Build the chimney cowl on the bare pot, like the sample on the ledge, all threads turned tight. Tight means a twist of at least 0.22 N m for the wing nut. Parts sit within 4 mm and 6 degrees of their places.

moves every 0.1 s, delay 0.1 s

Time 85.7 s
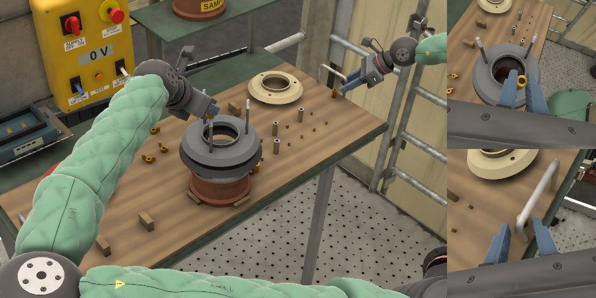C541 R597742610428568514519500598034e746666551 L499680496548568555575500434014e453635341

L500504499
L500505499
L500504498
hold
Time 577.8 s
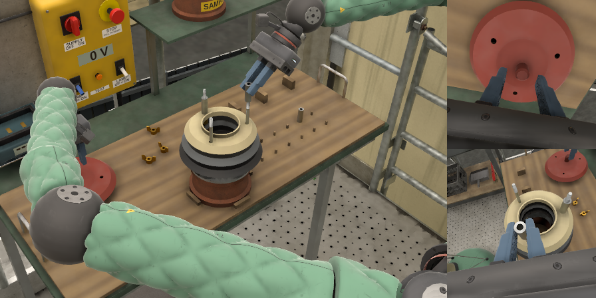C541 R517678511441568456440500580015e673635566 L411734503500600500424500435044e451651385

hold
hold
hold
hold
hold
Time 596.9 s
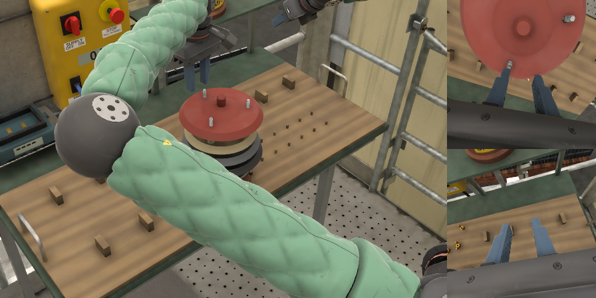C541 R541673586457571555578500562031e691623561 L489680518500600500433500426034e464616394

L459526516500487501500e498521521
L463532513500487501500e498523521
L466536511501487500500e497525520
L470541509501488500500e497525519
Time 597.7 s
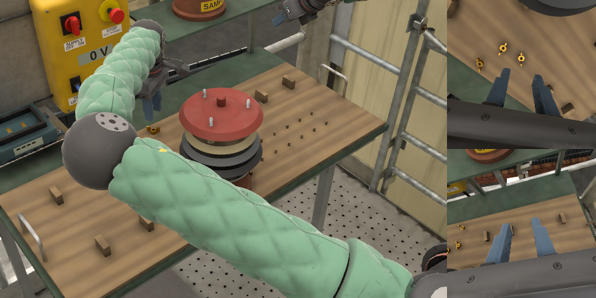C541 R541673585456571555578500562031e692623561 L459714530500600500467500406034e461632404

L489549500500488501500
L493551499500488501500e499531518
L496549500500489500500e501528517
L497539499500492500500
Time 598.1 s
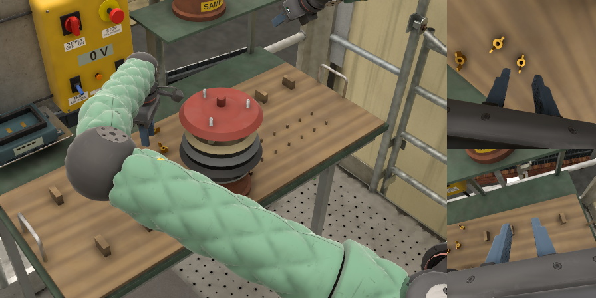C541 R541673585457571555578500562031e692623561 L455736530500600500484500401034e460641408

L499527499500495500500
L500511499
L501503498501499500500
hold
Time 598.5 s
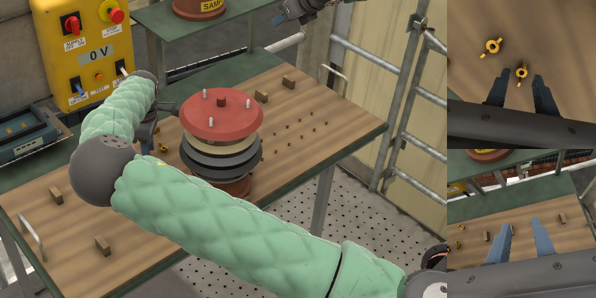C541 R541673585456571555578500562031e692623561 L454746531500600499491499400034e460648410

hold
hold
hold
L499506499
L499513499500500501500
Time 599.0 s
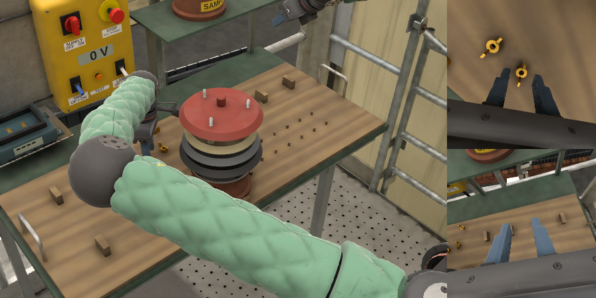C541 R541673585456571555578500562031e692623561 L454746531500600500491500400034e460648410

L499515499
L500511499e503511512
L501506499
L501500499
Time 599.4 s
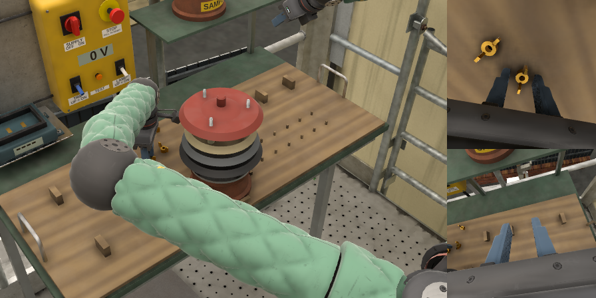C541 R541673585457571555578500562031e692623561 L454752531500600500491500400034e460650411

hold
L500498499500500500466
hold
hold
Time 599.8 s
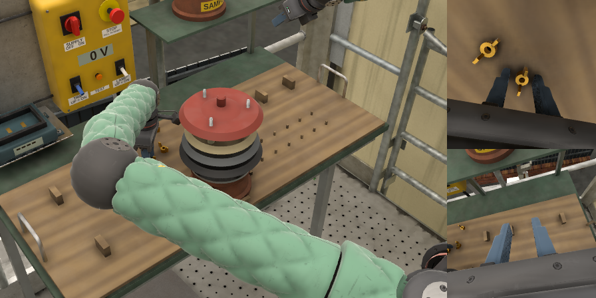C541 R541673585456571555578500562031e692623561 L454752531499600500491500400024e460650412

hold
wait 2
L501486499500502500500
L501472499500504500500
L502458501500507500500e504488503
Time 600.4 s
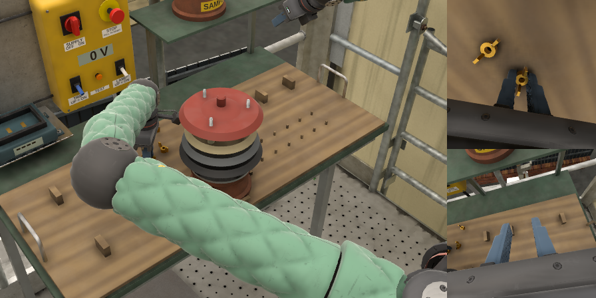C541 R541673585457571555578500562031e692623561 L454751531499600500490500400017e460650411

L504450502500510500500e505485504
L507446504500512500500e506484505
L510447504500512500500e506486506
L514449503500512500500e507485507
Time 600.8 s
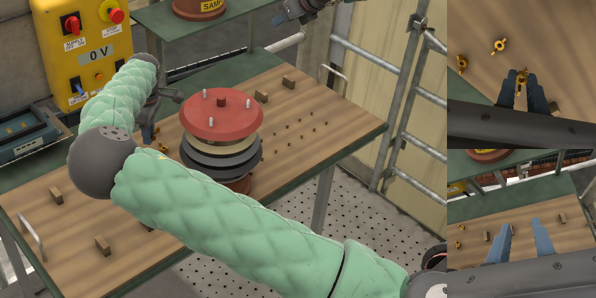C541 R541673585456571555578500562031e692623561 L456731532499600500477500403017e461641409

L517450502500513500500e507485506
L522451501500514499500e507486506
L525454499500513499500e507486506
L529455496500514500500e507485504
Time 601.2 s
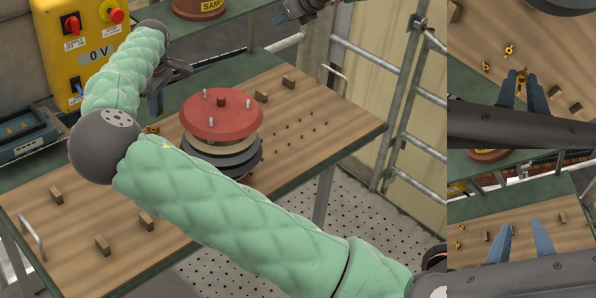C541 R541673585456571555578500562031e692623561 L463711534500600500458500409017e463631408

L532458493500514500500e507485503
L535460491500515500500
L537463489500515500500
L540468485499516500500
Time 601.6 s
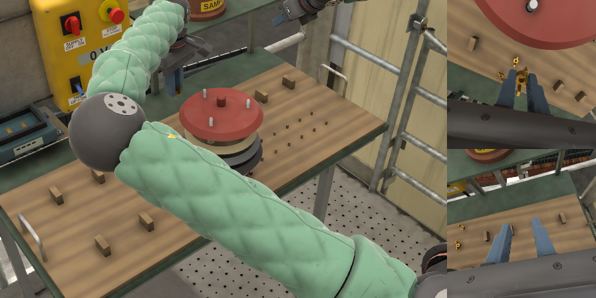C541 R541673585456571555578500562031e692623561 L476693532499600501440500420017e465622405

L541471483499516499500e504490499
L542477481500516499500e504490498
L544480479500516499500e503492497
L546486477500517500500e501496498
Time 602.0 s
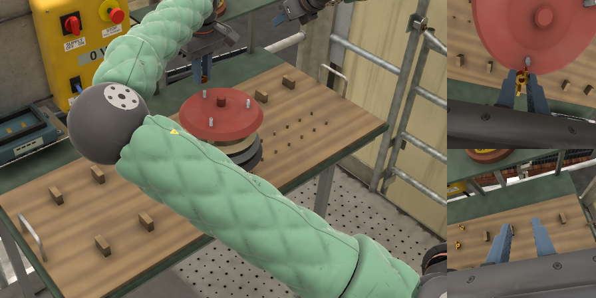C541 R541673585456571555578500562031e692623561 L494681525500600500423500436017e467616401

L546492476500517500500e500499500
L541501477500516499500e499503502
L535510480499514499500e498507504
L522515487499511499500e497510506
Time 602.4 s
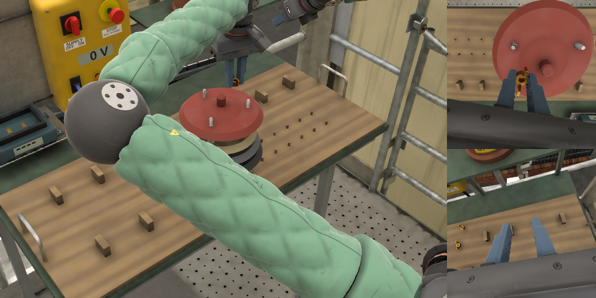C541 R541673585456571555578500562031e692623561 L513678516499600501410500457017e467613398

L510515493500507500500
L503509496
L500502498
hold
